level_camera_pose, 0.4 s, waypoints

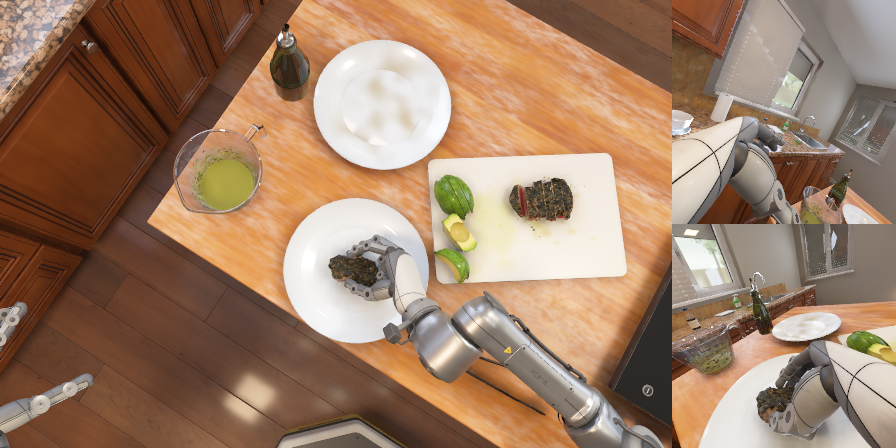R 48 1037 124, -72 68 15, 22 1 98, 36, tips 14 24 134, 26 72 135, 7 80 136, -11 44 66. L -352 778 -10, 60 41 69, 66 24 -71, 104, tips 9 10 133, 25 -112 135, 6 -113 135, -11 -113 131. Camera 1081, 1 98 19, 100 -1 0
R512759281428568515522501598036t500500500i500500500m500500500r500500500 L412695247560541569566524429104t500500500i500500500m500500500r500500500

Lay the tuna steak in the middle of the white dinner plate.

R512763281429568515522501598037t499498500i500506501m500502500
